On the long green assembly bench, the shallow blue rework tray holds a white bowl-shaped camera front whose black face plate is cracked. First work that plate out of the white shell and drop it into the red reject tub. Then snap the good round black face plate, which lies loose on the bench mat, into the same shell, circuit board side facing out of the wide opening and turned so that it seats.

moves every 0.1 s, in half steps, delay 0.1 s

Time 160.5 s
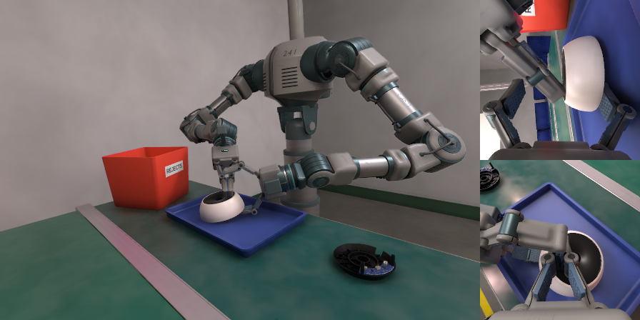C512 R490550396505559419400500494000e452518512 L491551397402521506521598499096e623535405

R498514501e501500497
R498516501e503502497
R496520502
R496520500
R496522500
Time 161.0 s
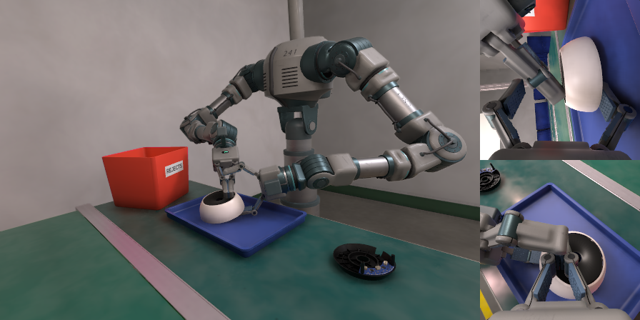C512 R490551396506557418400500493000e452518512 L491552397402520506520598499096e623534405

hold
hold
R496522502
R495524502
R495524504
R494526507
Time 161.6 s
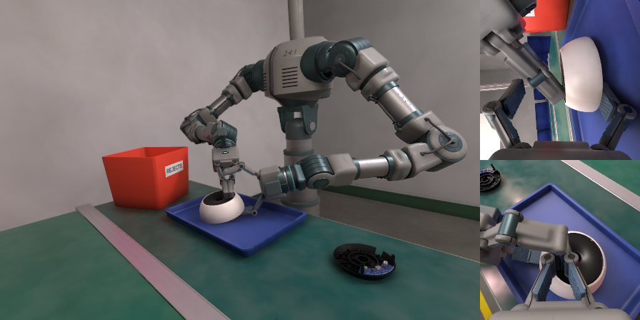C512 R490551396506557418400500493000e452518512 L491552397402520506520598499096e623534404

R494528505
R494530505
hold
R495532502
hold
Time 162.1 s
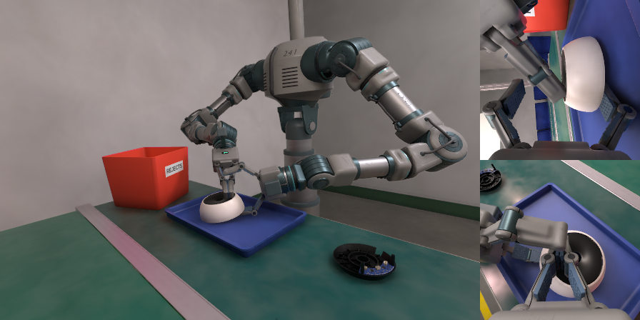C512 R490551396506556418400500493000e452518513 L491552397402520506520598499096e623534404

hold
R492532501
R490532502
R488532503
R486534502
hold
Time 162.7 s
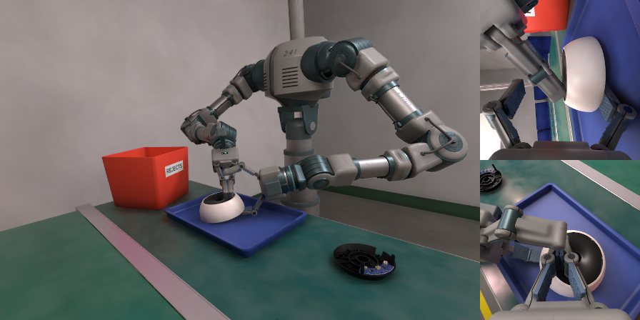C512 R490551396507556417400501492000e452518514 L491552397402520506520598499096e622534404

R487534500
R488534497
R490534498
R490536502
R490536507
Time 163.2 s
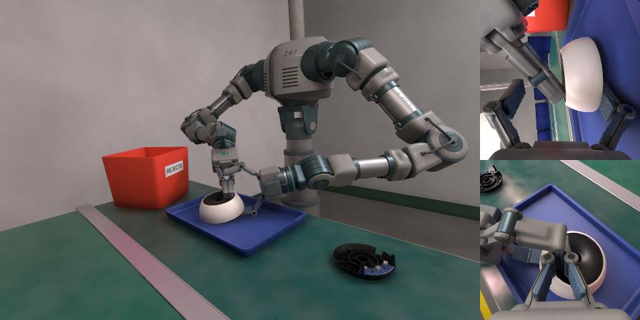C512 R490551396507556417400501492000e452518513 L491552397402520507520598499096e622534404

R488536508
R488536508
R486536504
R488536503
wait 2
R490536502
R494538501
hold
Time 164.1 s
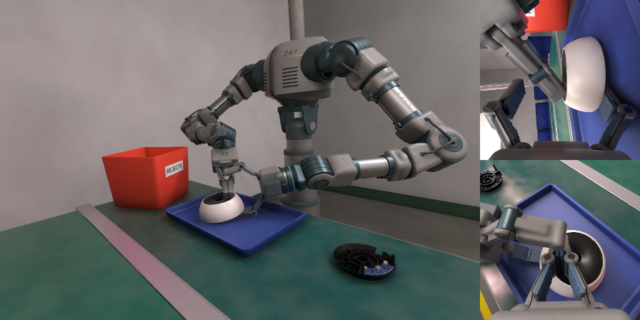C512 R489551396507556417400501492000e452519514 L491552397402520506520598499096e622534404

R496540500
hold
R497542499
hold
R498544501
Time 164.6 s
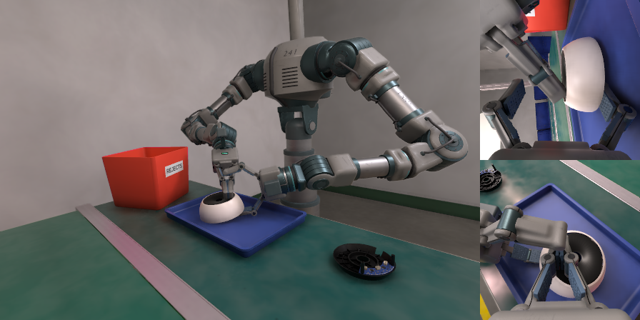C512 R489551396506556417400500493000e453519513 L491552397402519506519598499096e622533404

hold
hold
R498544505
R497544508
R497544508
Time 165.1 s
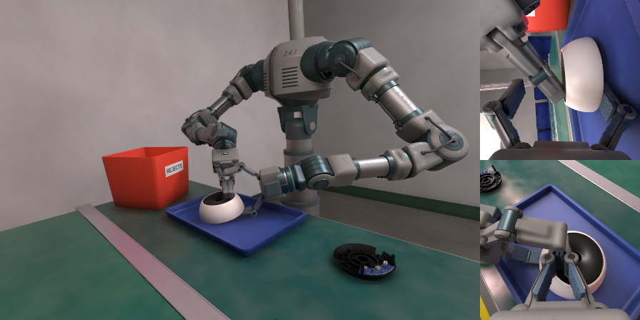C512 R490551396506555417400500493000e453519514 L491552397402519506519598499096e623533403

R497542508
R499542507
R501542508
R504542505
R505542502
R507542501
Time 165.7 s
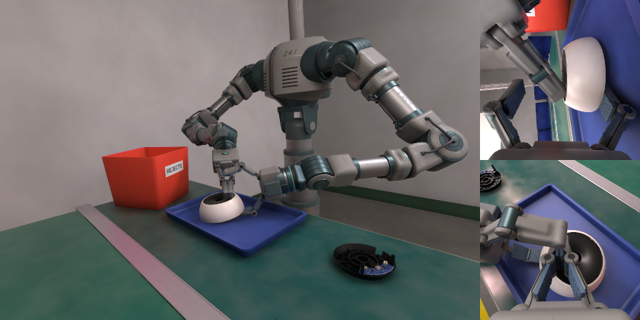C512 R490551396505555417400499493000e453520514 L491552397402519506519598499096e623533404

R508542499
hold
R508542499
hold
hold
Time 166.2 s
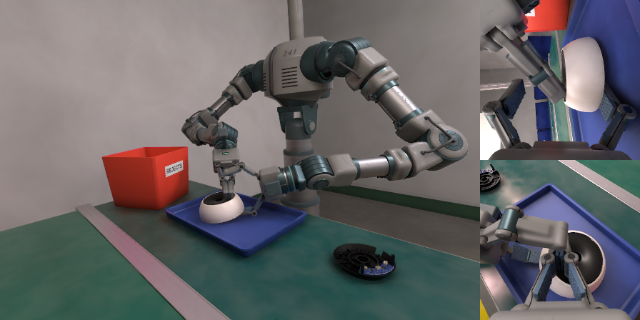C512 R490551396505556417400499494000e453520513 L491552397402519506519598499096e623533404

hold
hold
R506544499
R505544498
R501544497
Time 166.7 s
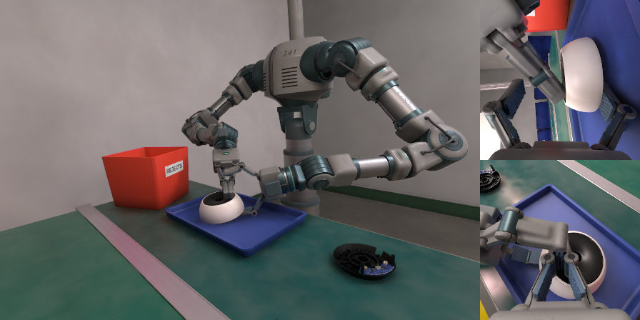C512 R490551396505555417400499494000e453520513 L491552397402519506519598499096e623533404

R497544499
R495544502
R492544506
R491544509
R492544510
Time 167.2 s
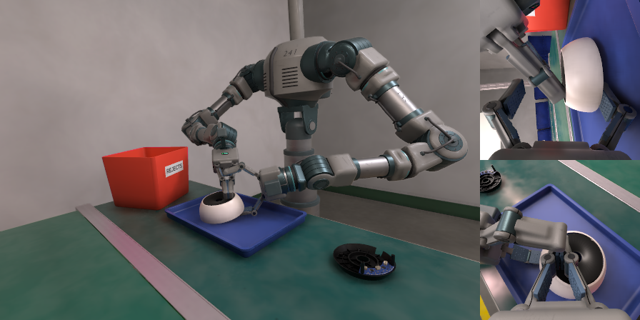C512 R490551396506555417400500493000e453519514 L491552397402519506519598499096e623534404

R493544510e502502499
R498544510
R501542508
R505542506
R508542503
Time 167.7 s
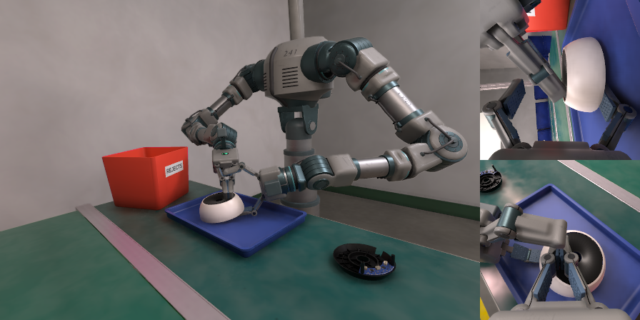C512 R490551396505555417400499493000e453519514 L491552397402519506519598499096e623534404

R508542499
R510542498
hold
hold
L499490503499500498500
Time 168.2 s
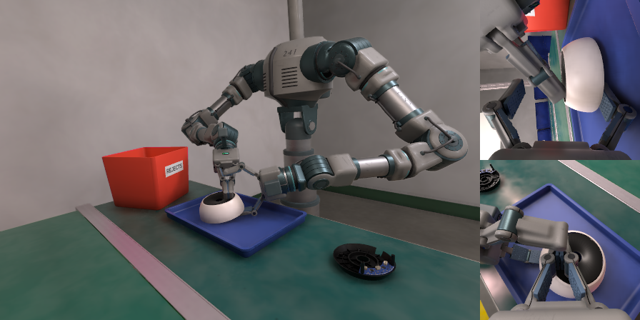C512 R490551396504556417400499494000e453519513 L491552397402519506519598499096e623533404

hold
hold
R506544499
R505544498
R501544497
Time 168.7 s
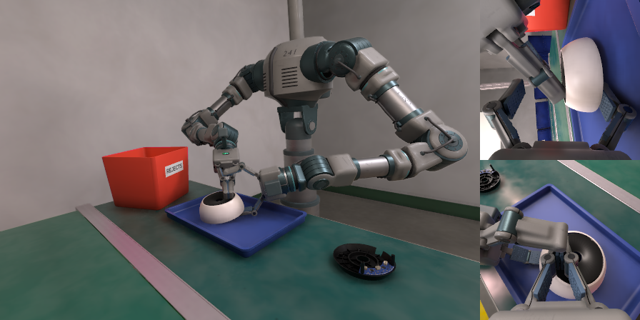C512 R490551396505555417400499494000e453519513 L491552397402519506519598499096e623534404

R497544499
R493544503
R492544506
R491544509
R492544510 L501490502
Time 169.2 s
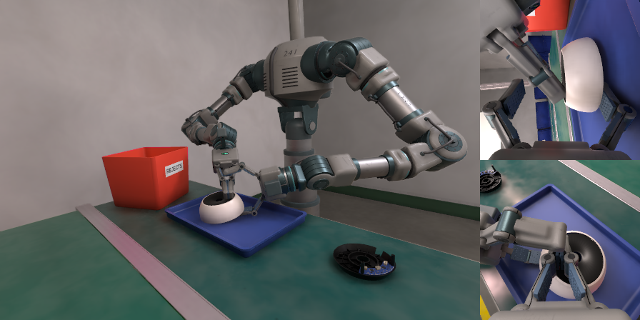C512 R490551396506555417400500493000e453519514 L491552397402519506519598499096e623534404

R493544510
R498544510
R501544508
R505544506
R508542503
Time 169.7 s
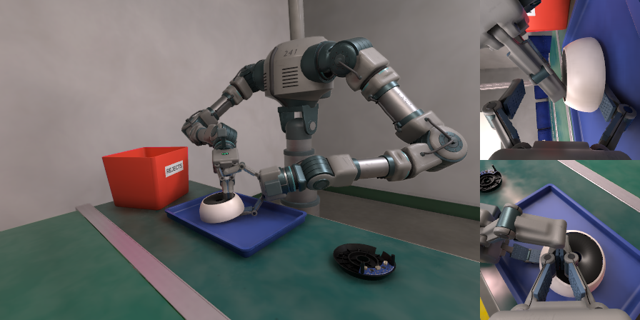C512 R490551396505555417400499493000e453520514 L491552397402519506519598499096e623534404

R508542499
hold
R509542500
hold
hold
R507544497
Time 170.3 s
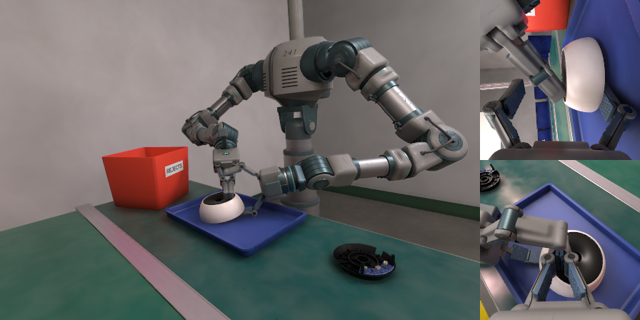C512 R490551396504556417400499494000e453520513 L491552397402519506519598499096e623533404

R504544494
R500544496
R496544500
R493544503
R489544505
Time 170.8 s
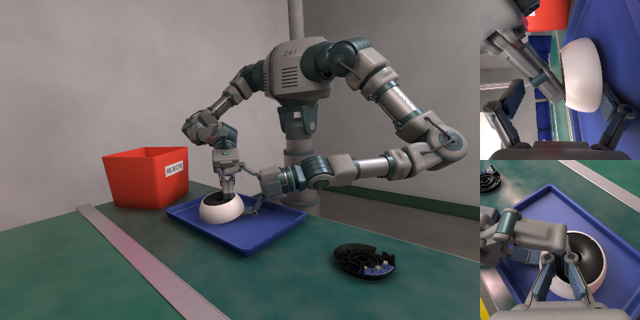C512 R490551396506556417400500493000e453519513 L491552397402519506519598499096e623534404

R489544509
R489544514e499500503
R492544512
R497544512 L500490500
R500544511
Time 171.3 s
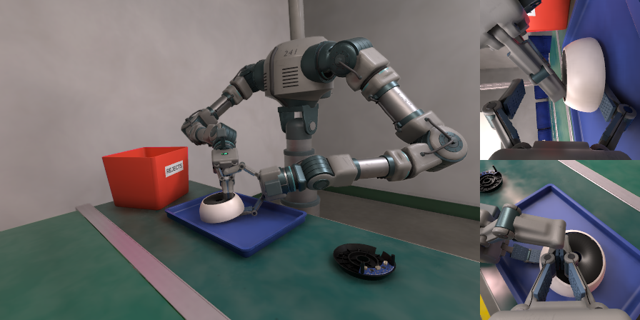C512 R490551396506555416400500493000e452519514 L491552397402519506519598499096e623534404

R505544506
R508544503
R509544500
R509544500
hold
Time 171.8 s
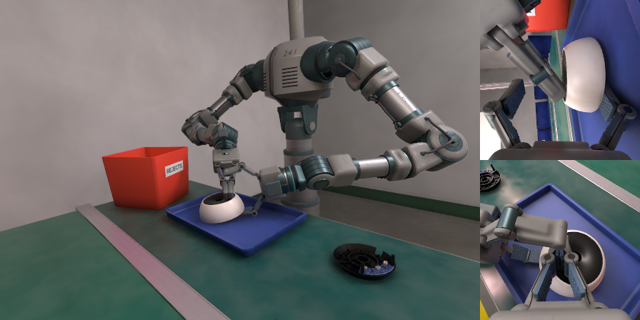C512 R490551396505555417400499494000e453519513 L491552397402519506519598499096e623533404

hold
R507544497
R504544494
R500544496
R496544500
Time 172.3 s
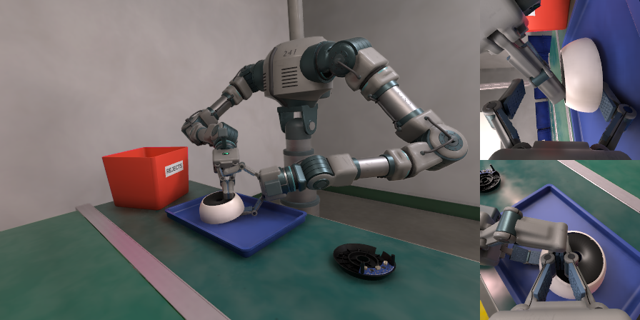C512 R490551396505556417400499493000e453519513 L491552397402519506519598499096e623533404

R493544503
R490544507
R489544509
R490544511
R492544512
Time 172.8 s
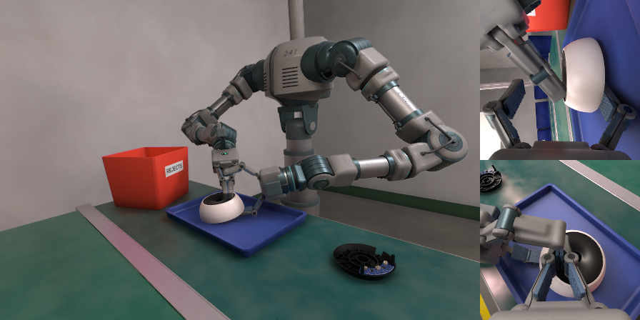C512 R489551396506555417400500493000e453519514 L491552397402519506519598499096e623534404

R497544512
R500544511
R506544508
R508544503
R509544500
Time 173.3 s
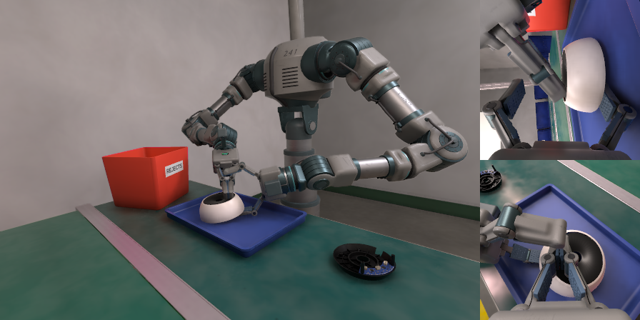C512 R490551396505555417400499493000e453520514 L491552397402519506519598499096e623534404

R509544500
hold
hold
R507544497
R504544494
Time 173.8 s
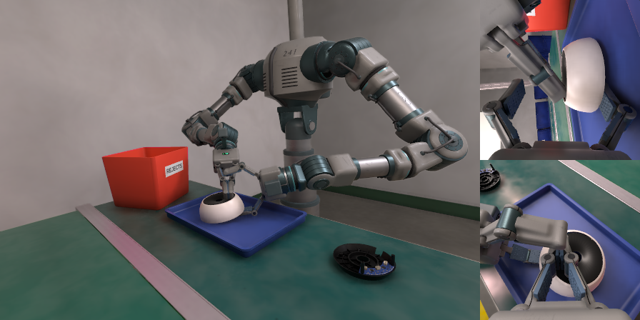C512 R490551396505555417400499494000e453520513 L491552397402519506519598499096e623533404

R500544496
R496544500
R493544503
R490544507
R489544509
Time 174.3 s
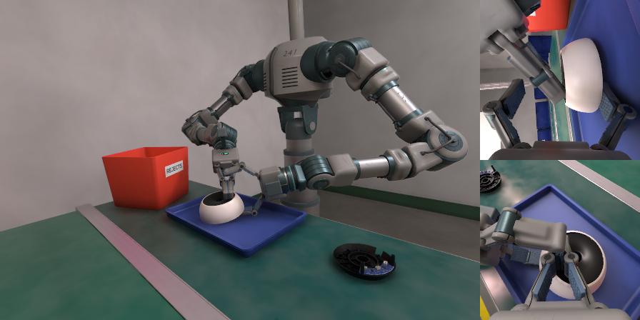C512 R490551396506555417400500493000e453519513 L491552397402519506519598499096e623534404

R491544513
R492544512e503502501
R497544512e504502498
R502544510
R506544508
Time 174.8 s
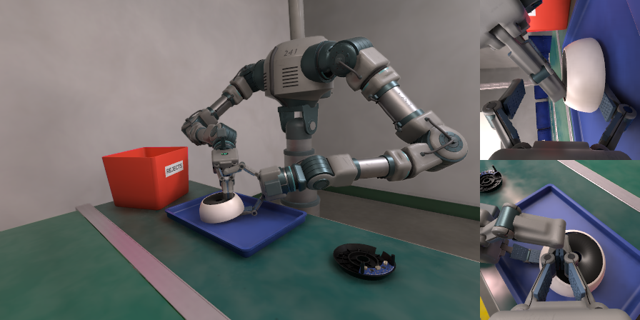C512 R489551396506555416400500493000e453519514 L491552397402519506519598499096e623534404

R508542503
R509542500
R509542500
hold
hold
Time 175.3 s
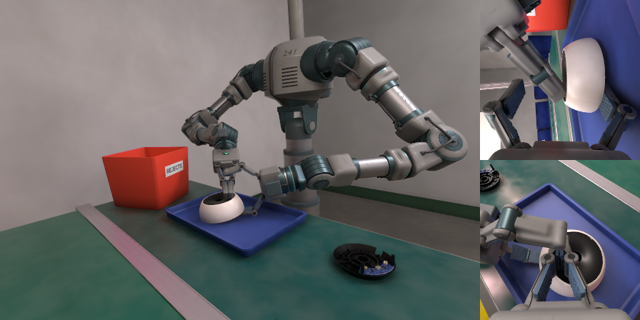C512 R490551396505556417400499494000e453519513 L491552397402519506519598499096e623533404

R507542497
R505542496
R501544497
R496544500
R493544503
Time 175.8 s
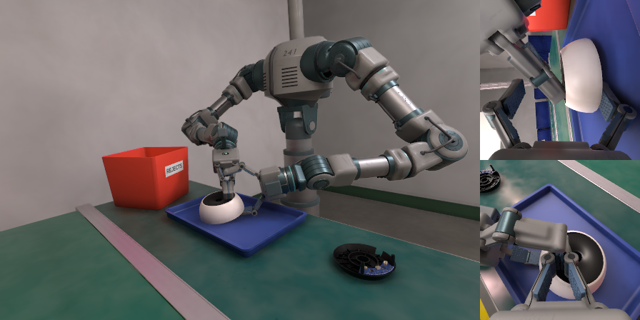C512 R490551395505556417400499493000e453519513 L491552397402519506519598499096e623533404

R490544507
R490544511
R491544513
R494544511
R497544512
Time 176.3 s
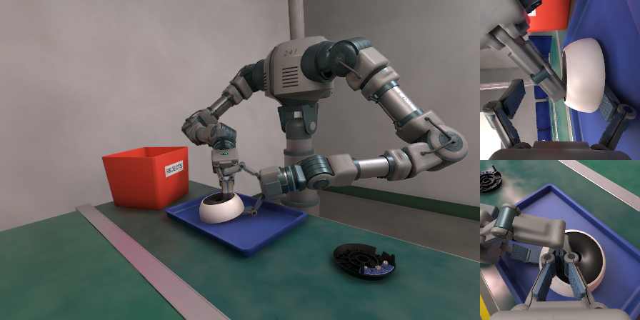C512 R489551396506555417400500493000e453519514 L491552397402519506519598499096e623534404

R502542510
R506542508
R509542505
R511542500
hold
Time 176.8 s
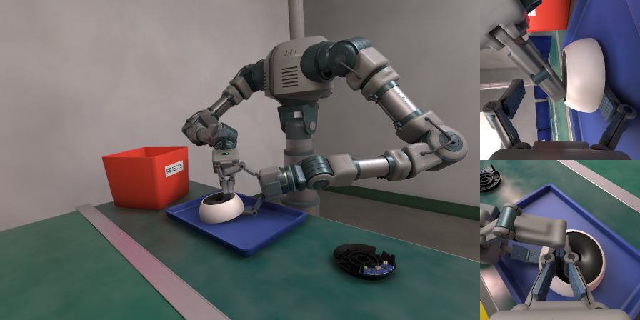C512 R489551396505555417400499494000e453520514 L491552397402519506519598499096e623533404

hold
R507538501
R505534502
R502526504
R500518504e495492494
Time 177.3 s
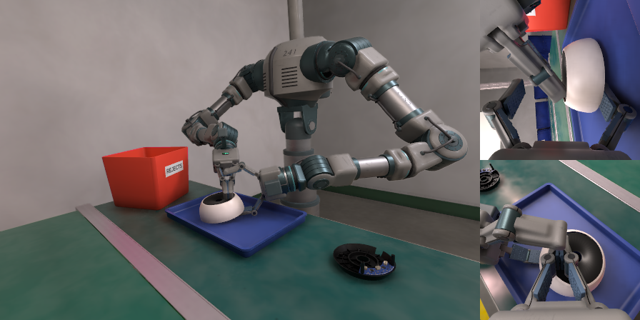C512 R489551396505556417400499494000e453519513 L491552397402519506519598499096e623534404

R498508505e493488494
R499500507e494490496
R500494513e494492501
R500490520e491492509
R500488524
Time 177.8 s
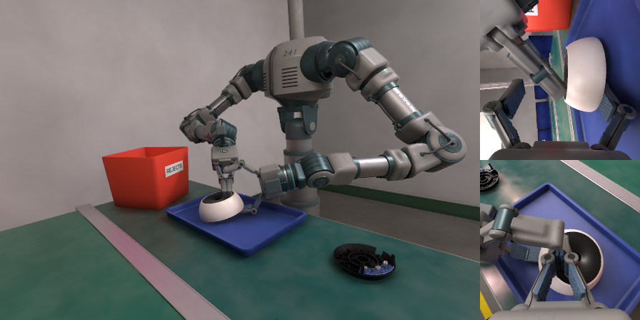C512 R489549397505558419400500494000e451517514 L491550397402519506519598499096e623535406

R499490527
R498492525
R498494519
R500496511
hold
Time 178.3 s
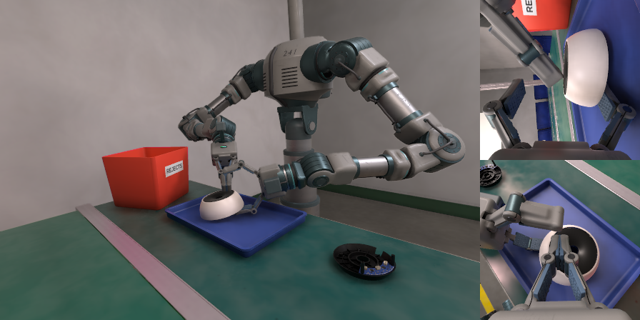C512 R488548402505559419400500494000e449517518 L491551397402520506520598499096e623535406

hold
R499498503
hold
hold
R498498496
R497498488
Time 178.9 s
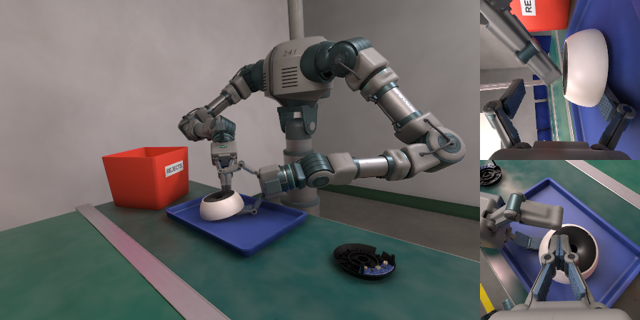C512 R488548402505559419400500494000e449516517 L491551397402520506520598499096e623535406

R495498480
R494500476
R495502480
R496504486
R498508495
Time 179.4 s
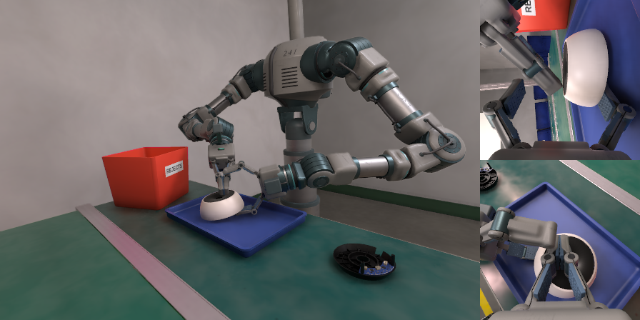C512 R487549396505559419400500494000e450516513 L491551397402520506520598499096e623535406

R500510500
R501514502
R499516503
R498520505
R498526505
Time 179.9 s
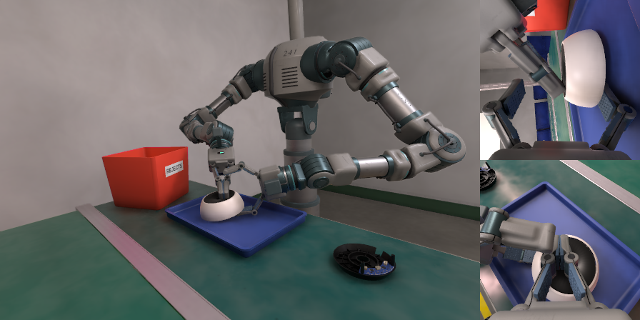C512 R487551396505558418400500493000e451517513 L491552397402520506520598499096e623534405

R498528505e504504498
R496532506
R496536506
R496538506
R496540506
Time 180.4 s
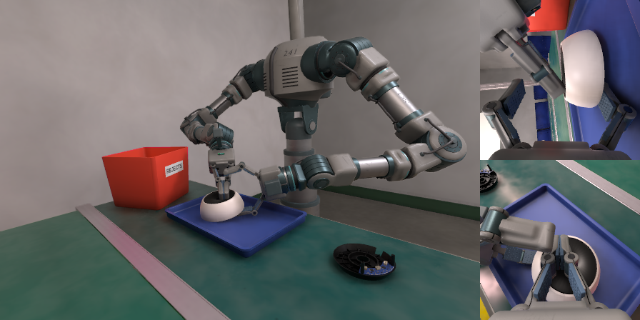C512 R487551396506556417400500493000e452518514 L491552397402520506520598499096e623534405

R496542506
hold
hold
R492544506
R490544507
R489544509
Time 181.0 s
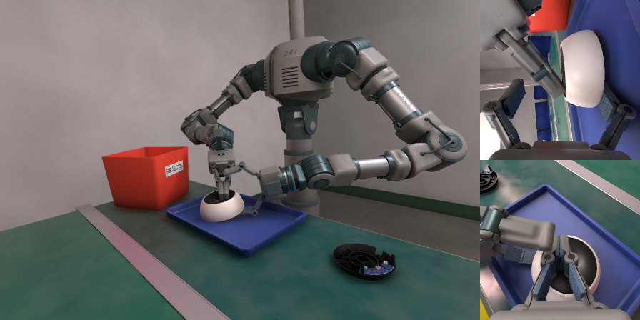C512 R487551396506555417400500493000e452518514 L491552397402520506520598499096e623534405

R486544513
R488544517
R490544518
R493546514
R497546512
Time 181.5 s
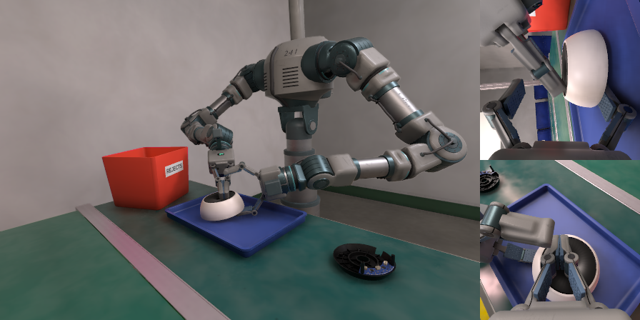C512 R487551397507554416400500492000e452519516 L491552397402519506519598499096e623534405

R500544511
R503544507
R504544505
R507544501
R506544499
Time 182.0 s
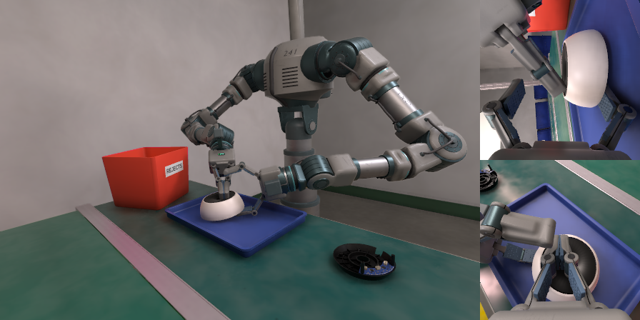C512 R487551396505555417400499493000e452519515 L491552397402519506519598499096e623534405

R504544498
hold
hold
R497544503
R492544506
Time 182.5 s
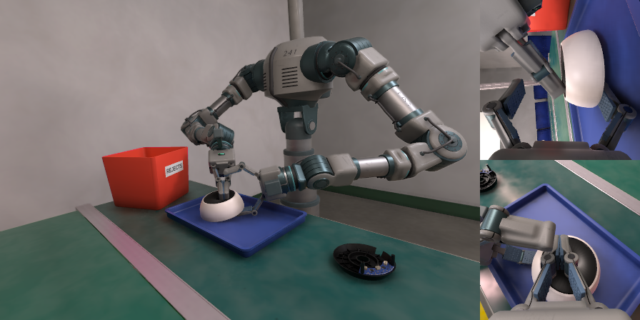C512 R487551396505555417400499493000e452519514 L491552397402520506520598499096e623534404

R489544509
R488544512
R490546516
R490546518
R494546516
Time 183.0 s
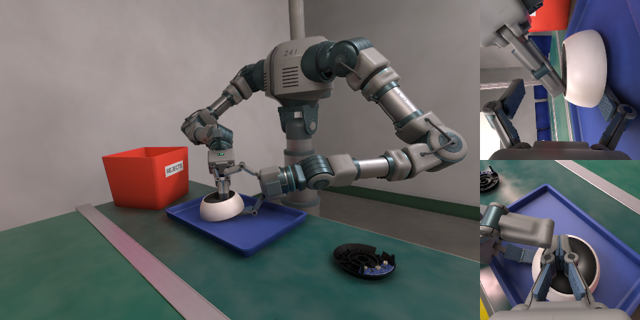C512 R487551397506554416400500493000e452519516 L491552397402519506519598499096e623534405

R497546512
R500546511
R503544507
R506544504e509502485
R507544501e508502483
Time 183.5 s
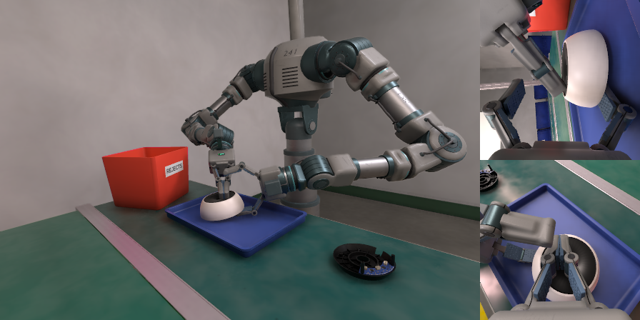C512 R487551397505555417400499493000e452519515 L491552397402519506519598499096e623534405

R506544499
R504544498
hold
hold
R497544503
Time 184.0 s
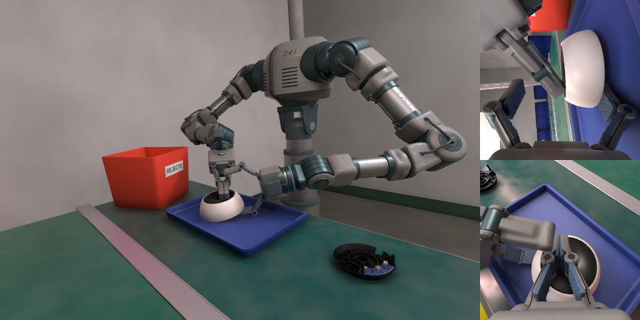C512 R487551396505555417400499493000e452518514 L491552397402519506519598499096e623534405

R492544506
R489544509
R488546512
R490546516
R492546517
